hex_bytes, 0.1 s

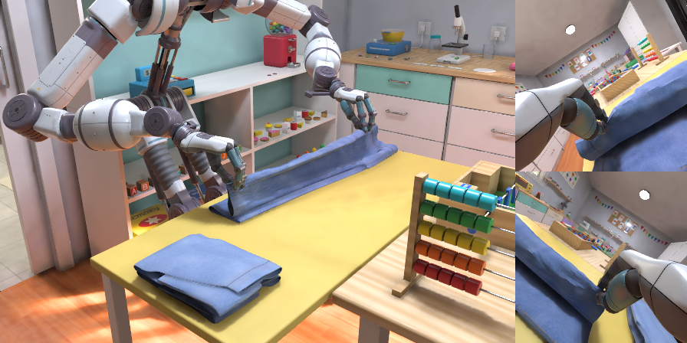R -69 540 1209, 40 89 -23, 78 -46 -42, 0, tips 22 51 151, 29 70 155, 6 65 153. L 354 534 1641, 34 84 -42, -53 54 66, 0, tips 22 -47 154, 31 -63 155, 5 -59 153. Base. Camera 635, -1 39 92, 100 2 0

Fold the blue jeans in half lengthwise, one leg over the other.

7E38B07F58617F5818FFF8008008008008008008008008007EA75E8027CC7EB7E5FFF800800800800800800800800800800800800
